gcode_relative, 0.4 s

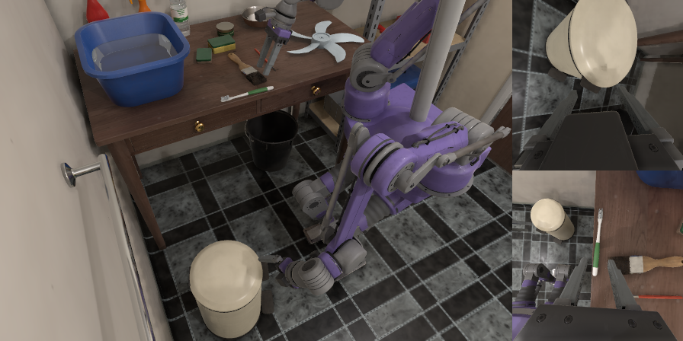R 228 -327 850, 38 -2 -93, -4 -100 0, 39. L 422 125 430, 22 -58 -79, 29 -73 62, 80. Camera 660 505 1430, -29 -59 -76, -90 44 0

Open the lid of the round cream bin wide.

T1 G91 G1 X-0.2 Y-0.2 Z-28.2
T2 G91 G1 X1.2 Y0.6 Z-28.5
